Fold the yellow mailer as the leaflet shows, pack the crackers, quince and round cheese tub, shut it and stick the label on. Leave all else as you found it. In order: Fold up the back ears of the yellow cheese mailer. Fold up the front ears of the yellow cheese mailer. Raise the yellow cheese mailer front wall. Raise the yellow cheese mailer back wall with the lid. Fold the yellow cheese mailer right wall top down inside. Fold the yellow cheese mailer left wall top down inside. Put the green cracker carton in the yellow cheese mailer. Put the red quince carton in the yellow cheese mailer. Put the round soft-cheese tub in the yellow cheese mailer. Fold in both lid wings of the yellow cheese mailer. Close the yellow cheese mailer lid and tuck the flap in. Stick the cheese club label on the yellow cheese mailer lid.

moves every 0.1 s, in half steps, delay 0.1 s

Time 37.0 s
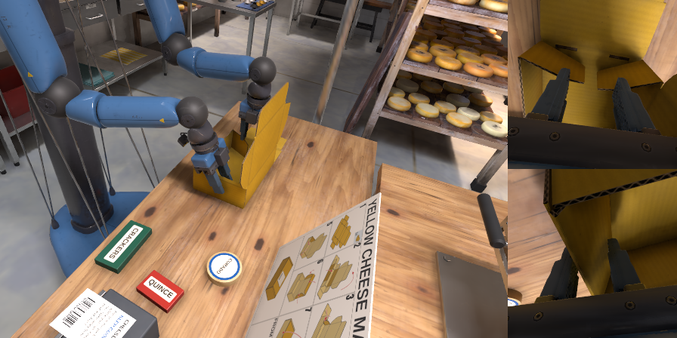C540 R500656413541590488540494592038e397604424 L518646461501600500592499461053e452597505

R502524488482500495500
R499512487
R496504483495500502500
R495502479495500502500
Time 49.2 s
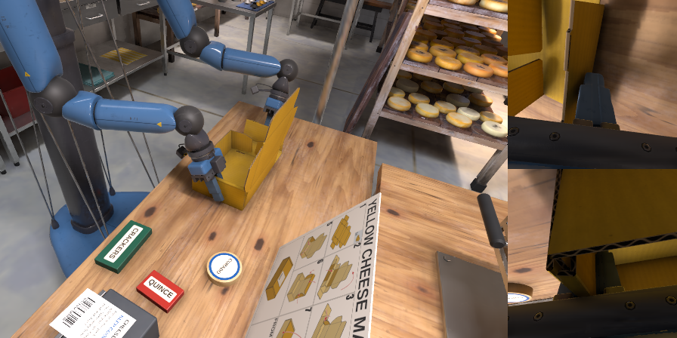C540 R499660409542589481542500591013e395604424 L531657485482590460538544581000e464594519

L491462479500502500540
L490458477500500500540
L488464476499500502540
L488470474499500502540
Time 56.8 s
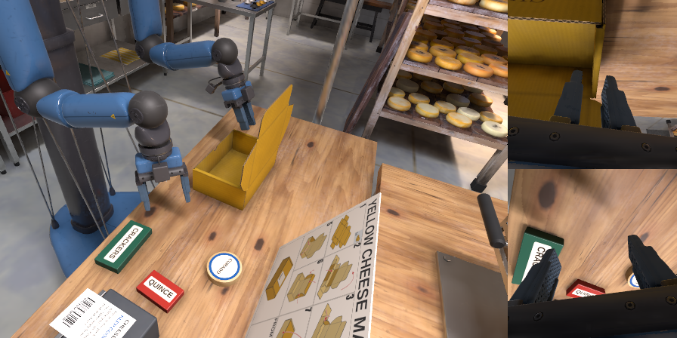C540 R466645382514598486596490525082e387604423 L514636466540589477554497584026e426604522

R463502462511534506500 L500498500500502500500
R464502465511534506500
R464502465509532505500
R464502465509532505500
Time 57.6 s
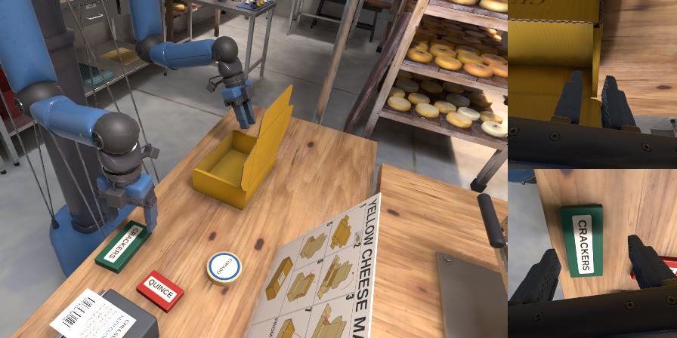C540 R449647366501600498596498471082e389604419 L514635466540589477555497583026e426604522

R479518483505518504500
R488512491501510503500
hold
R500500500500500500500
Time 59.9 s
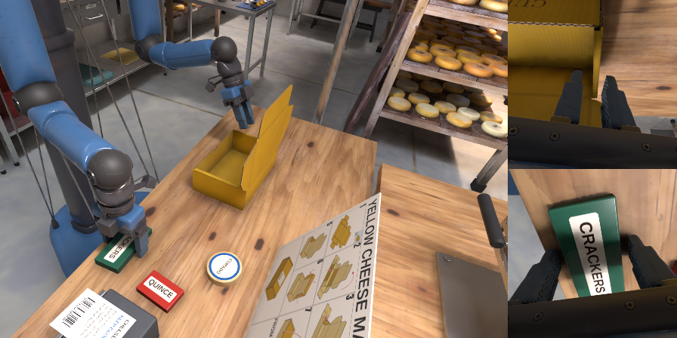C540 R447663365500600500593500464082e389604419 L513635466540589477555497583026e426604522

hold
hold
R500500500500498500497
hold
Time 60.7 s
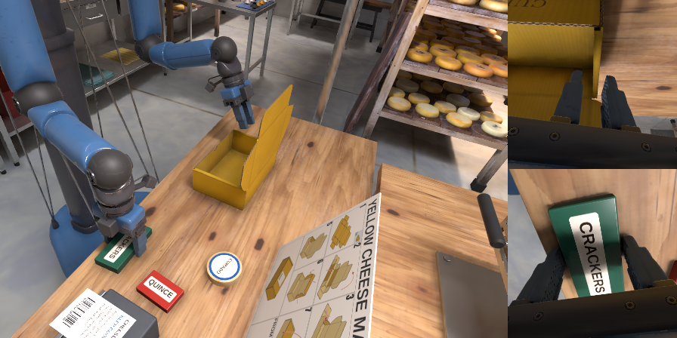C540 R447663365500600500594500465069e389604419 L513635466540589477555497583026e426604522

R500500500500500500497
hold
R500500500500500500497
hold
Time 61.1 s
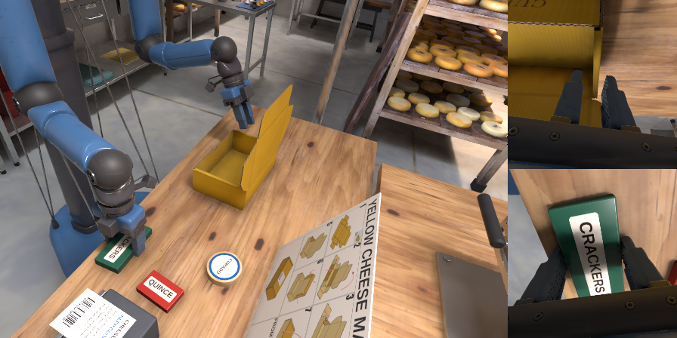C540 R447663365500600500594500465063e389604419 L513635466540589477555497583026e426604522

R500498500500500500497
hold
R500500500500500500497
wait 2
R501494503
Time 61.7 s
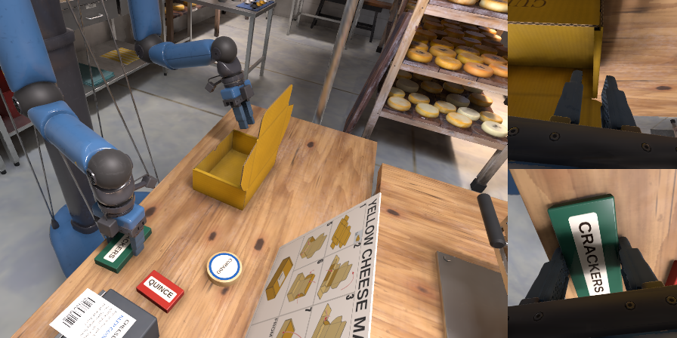C540 R447663365500600500594500465059e389604419 L513635466540589477555497583026e426604522

R511470506501494498500
R524446511501486498500
R536444522500476500500
R547454533500466500500
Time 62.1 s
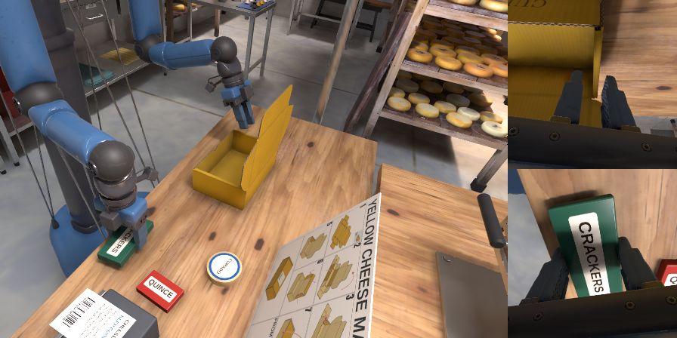C540 R452653368500600500597500475058e390604418 L513635466540589477555497583026e426604522

R552466539501464498500
R551472541503464499500
R548476542503464499500
R548480544501464498500
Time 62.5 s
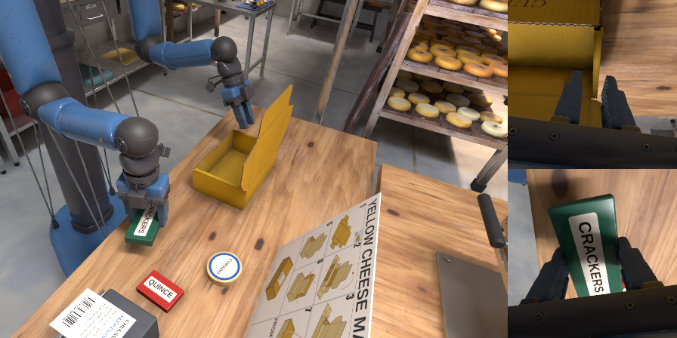C540 R462647376501600501600499499058e395603417 L513636466540589477555497583026e426604522

R546480547501464498500
R545480549503466499500
R545480551503466499500
R544482553503464499500
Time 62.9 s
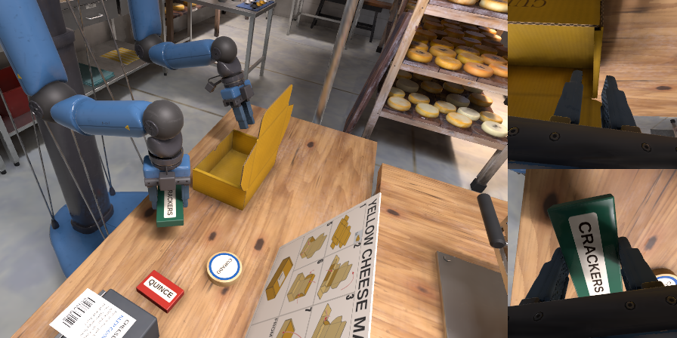C540 R473643388501600502595498530058e401603417 L513635466540589477555497583026e426604522

R543484555501464498500
R541484556500464500500
R541484556500464500500
R543486557500464500500
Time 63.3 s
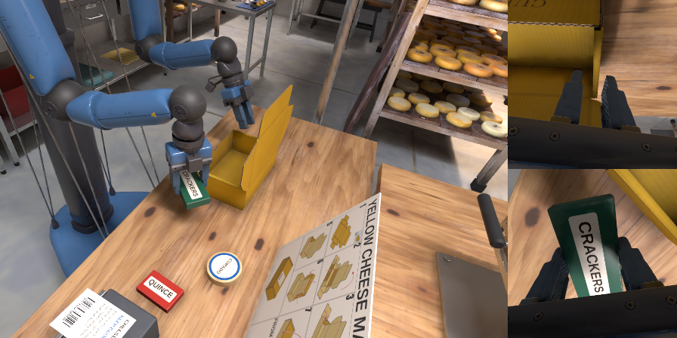C540 R482640399501600502585498552058e407601418 L513635466540589477555497583026e426604522

R543488557500464500500
R543490555500466500500
R546494554500466500500
R549500553500464500500
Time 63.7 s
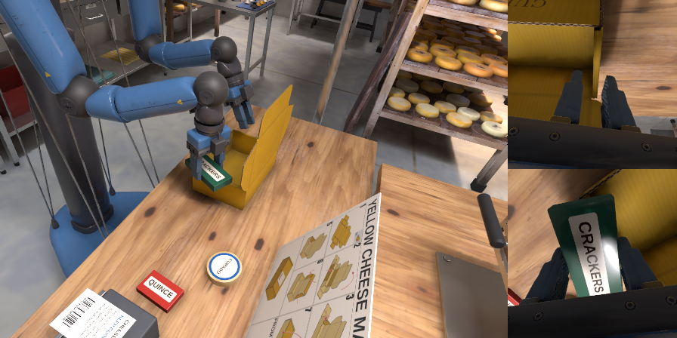C540 R492637413500600502565499576058e415599421 L513635466540589477555497584026e426604522

R549506551498464499500
R549510546498466499500
R539518534498476499500
R525520520499486497500
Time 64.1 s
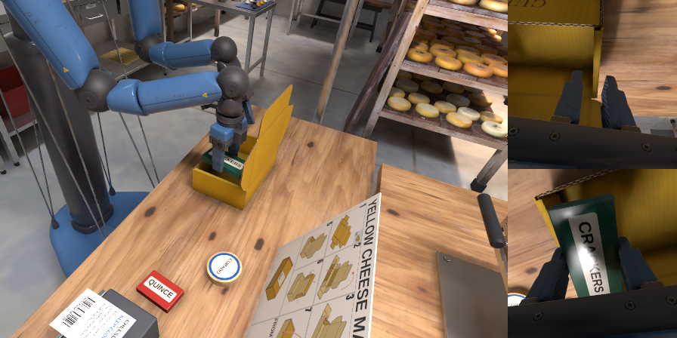C540 R502640423499600500545500589058e424595424 L513636466540589477555497584026e426604522

R509514510499492497500
hold
hold
hold
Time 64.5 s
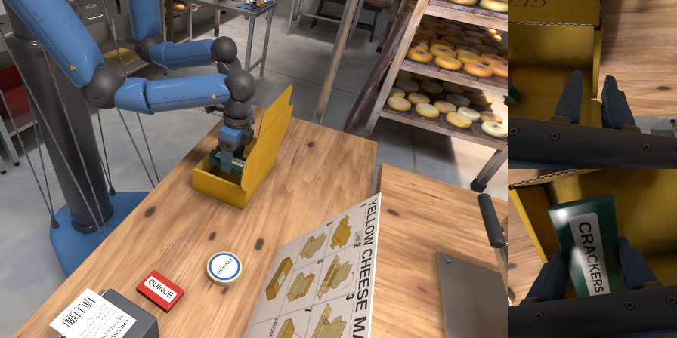C540 R504642425500600500542500591058e424595425 L513635466540589477555497583026e426604522

R500532500
R500564500
R500572500
R500564500
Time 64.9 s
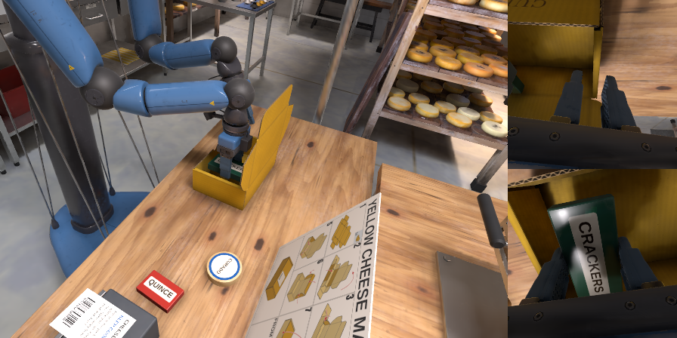C540 R504651425500600500542500591058e424595425 L513636466540589477555497583026e426604522

R500550500
R498536499500500500510
R500518500
R500504500
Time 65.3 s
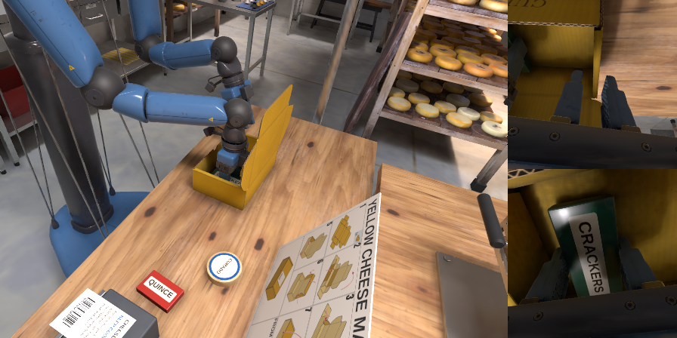C540 R504662425500600500542500591059e424595425 L513635466540589477555497583026e426604522

hold
hold
hold
R500494500
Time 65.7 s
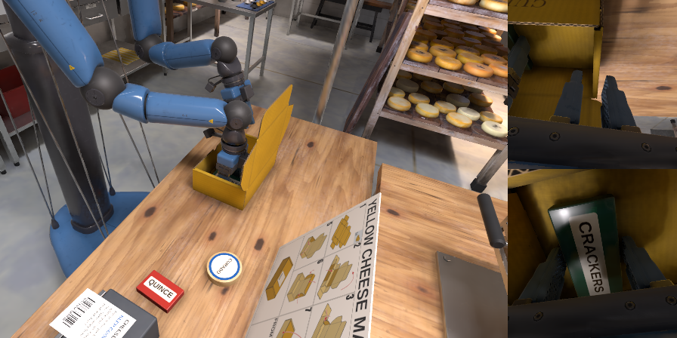C540 R504662425500600500542500591068e424595425 L513635466540589477555497583026e426604522

R500464500
R498432499
R498414495501500496500
R493412489502500494505
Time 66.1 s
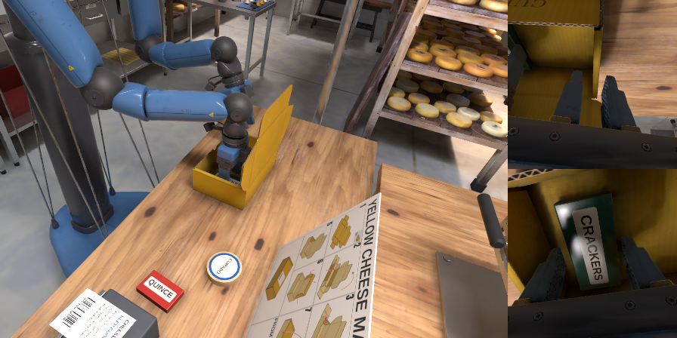C540 R504649424502600500542499591068e423595424 L513636466540589477555497583026e426604522

R487436478501500492500
R480464462502502490500
R471484436501502492500
R463500411502504494500
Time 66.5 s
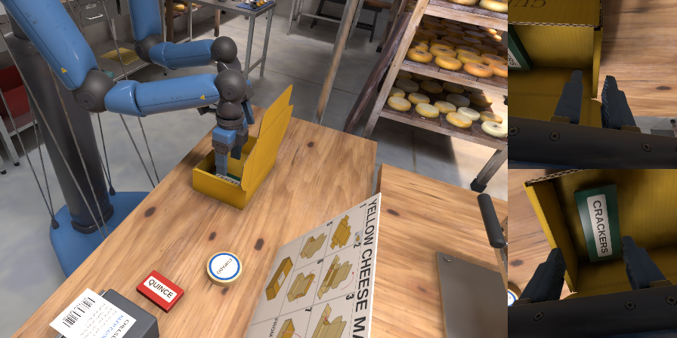C540 R500639418508600501543495590074e417598421 L513636466540589477555497583026e426604522

R460510402503506499500
R460516402503506503500
R460518402502506507500
R460518402502506507500
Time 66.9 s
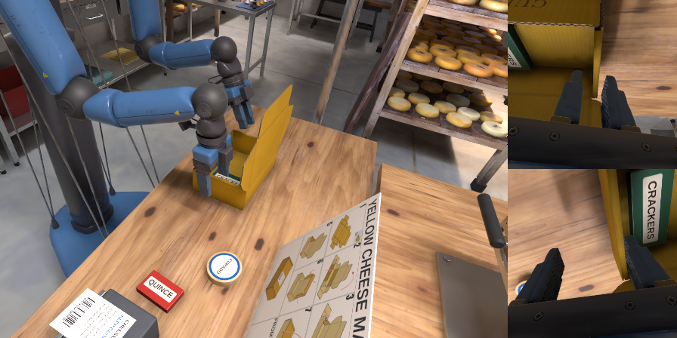C540 R492642396508600503546493588073e412599415 L513635466540589477555497583026e426604522

R462516402502506507500
R462514402502506507500
R463510400500504506500
R466506397499504504500
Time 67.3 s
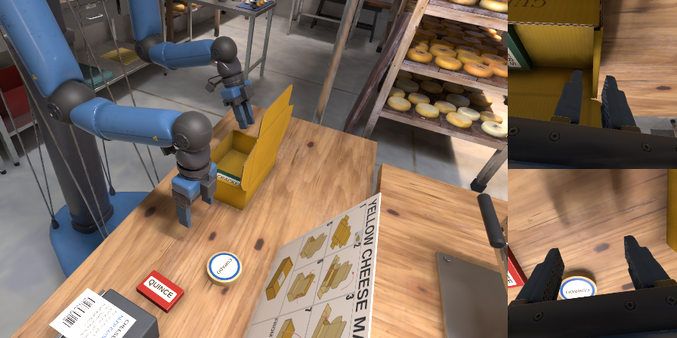C540 R483645371502600505550495586073e413598407 L513635466540589477555497583026e426604522

R468504398497504503500
R468502398495504502500
R468504404495502502500
R472504417495502502500
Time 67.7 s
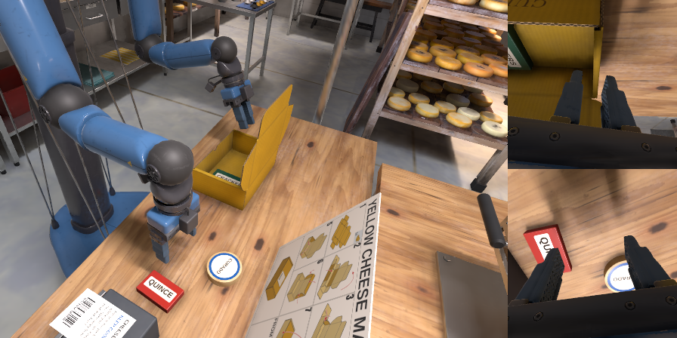C540 R476647348501600503553497585073e414595398 L513635466540589477555497583026e426604522

R479508436
R486514458496500500500
R494510481
hold
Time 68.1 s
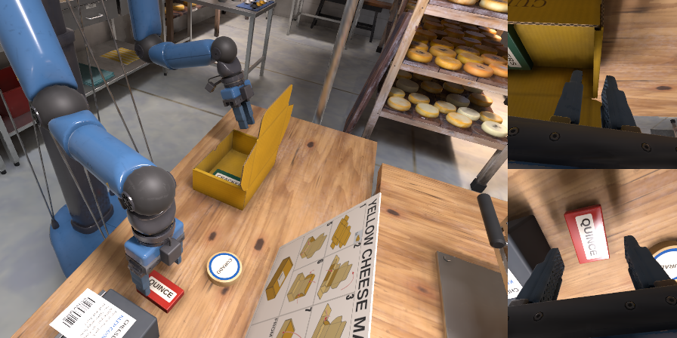C540 R473649338500600501553500585073e415593393 L513635466540589477555497583026e426604522

hold
hold
hold
R499530502500496500500
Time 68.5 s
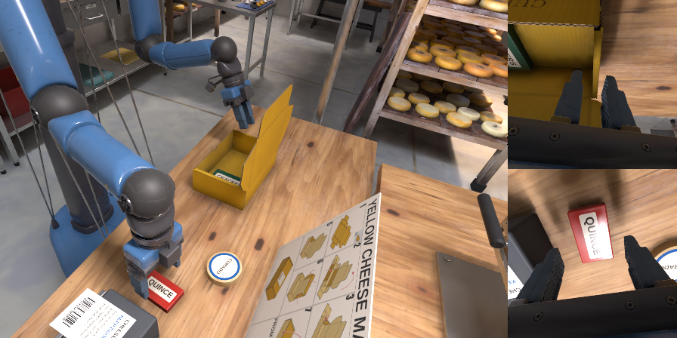C540 R473649338500600500553500585073e415593394 L513635466540589477555497583026e426604522

R497560501500494500500
R498564499
R500550500
R500528500
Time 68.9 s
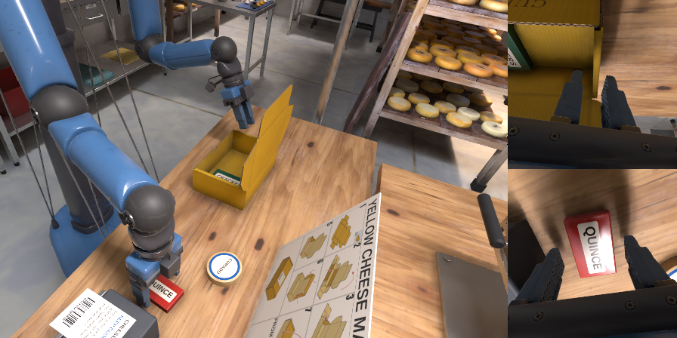C540 R473661338500600500551500586073e415593393 L513635466540589477555497583026e426604522

hold
R500498500
R500498500500500500497
R500498500500500500496
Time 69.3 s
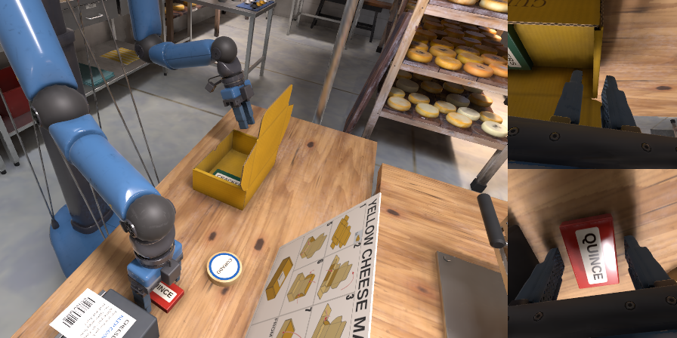C540 R473662338500600500551500586073e416593393 L513635466540589477555497583026e426604522

hold
hold
hold
R500500500500500500497
hold
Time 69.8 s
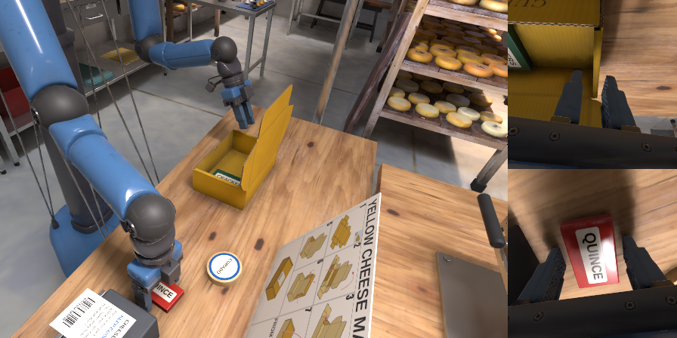C540 R473662338500600500551500586066e416593393 L513635466540589477555497583026e426604522

R500500500500500500497
hold
R500498500500500500497
hold
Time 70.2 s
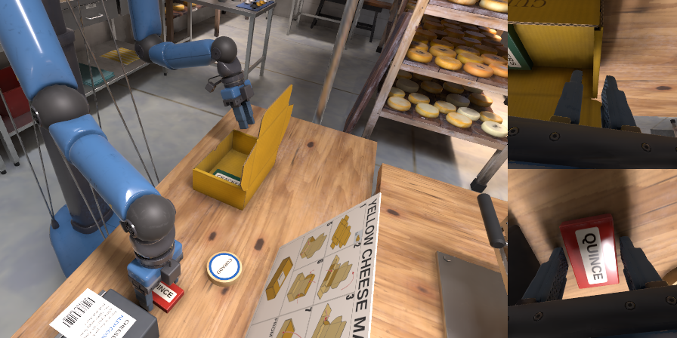C540 R473663338500600500551500586060e416593393 L513635466540589477555497583026e426604522

R499500502500500500497
R499500502
R500500500500500500497
hold
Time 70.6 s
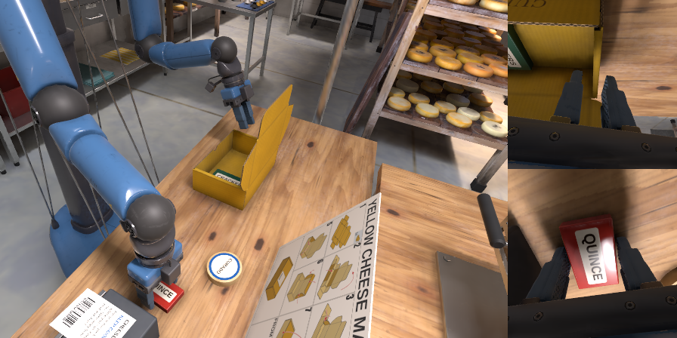C540 R473663338500600500551500586054e416593393 L513635466540589477555497583026e426604522

R500498500500500500497
hold
R500500500500500500497
hold
hold
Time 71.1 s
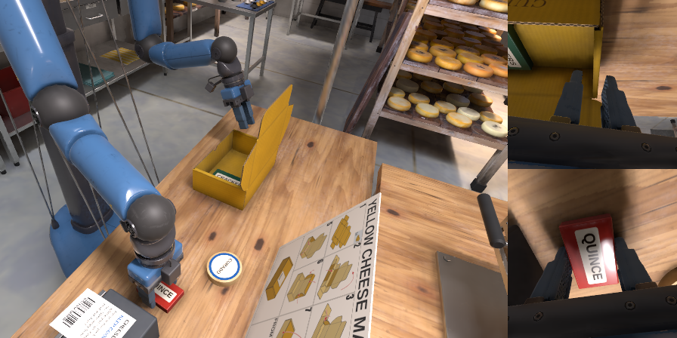C540 R473663338500600500551500586051e416593393 L513635466540589477555497583026e426604522

R499496502
R505480508500498500500
R512462519
R524456543503496499500
R535460571503494499500
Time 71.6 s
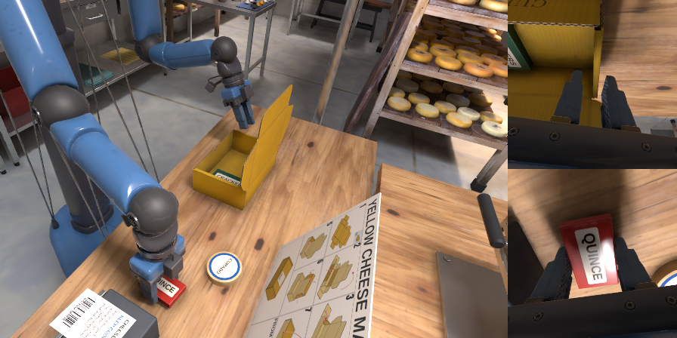C540 R476656343500600501549499587051e415594396 L513635466540589477555497583026e426604522

R538468585503494499500
R536476591503494499500
R535478594503494497500
R530478595505494498500
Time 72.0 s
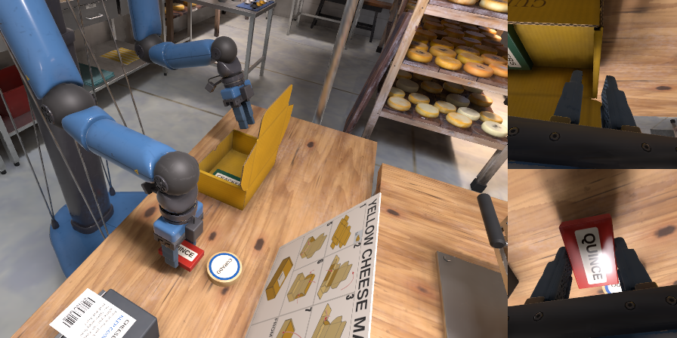C540 R484650364502600502545497589051e415596404 L513636466540589477555497584026e426604522

R526474595505496498500
R524468595503498497500
R524460590501500496500
R526458589501502496500
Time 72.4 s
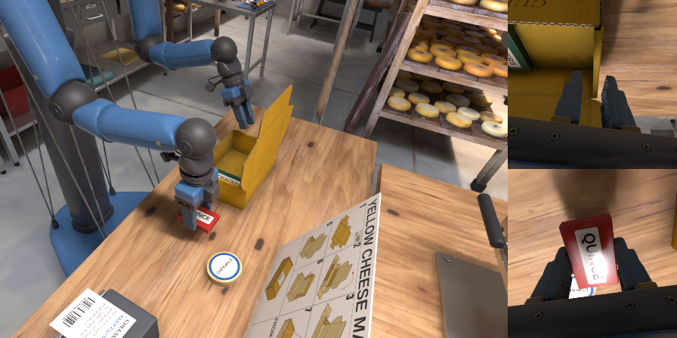C540 R488644382503600504543495590051e414598412 L513635466540589477555497583026e426604522

R532464589500504500500
R537474589
R541486590499500502500
R541498590497498503500
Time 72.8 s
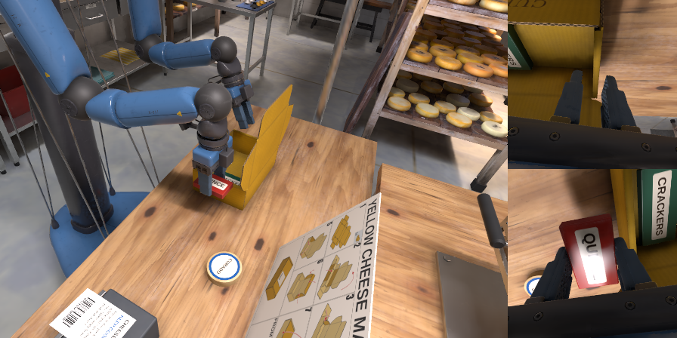C540 R495637402504600504545495589051e418597418 L513635466540589477555497584026e426604522

R537506589496496505500
R530512584496496505500
R522518562
R511520538500498500500
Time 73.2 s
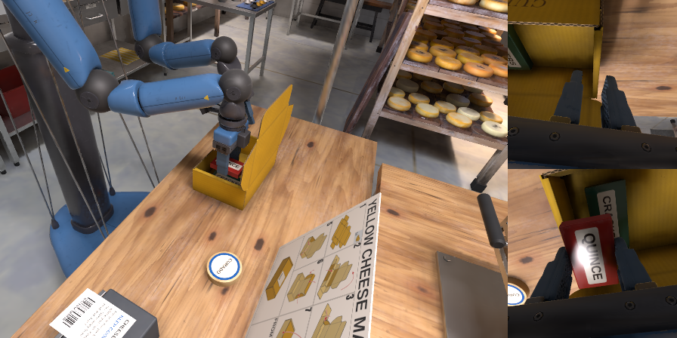C540 R503640422500600500543500590051e424595424 L513636466540589477555497584026e426604522

R504512519500498500500
R500504504
hold
hold
